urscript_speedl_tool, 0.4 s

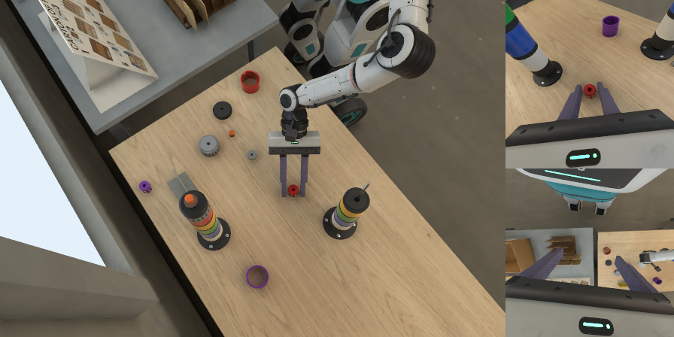R -18 650 840, 0 100 0, 41 0 -91, 128. L 63 1110 315, 0 70 -71, -100 0 1, 38. Base. Camera 1132, -4 94 33, 100 4 0

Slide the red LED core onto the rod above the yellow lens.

speedl(in_tool([0.000, 0.000, 0.000, 0.00, 0.00, 0.00]), a=5) # right
rq_move(0) # right
speedl(in_tool([0.018, 0.000, -0.018, 0.00, 0.00, 0.00]), a=5) # left
rq_move(211) # left
set_base([0.000, 0.000, 0.000])
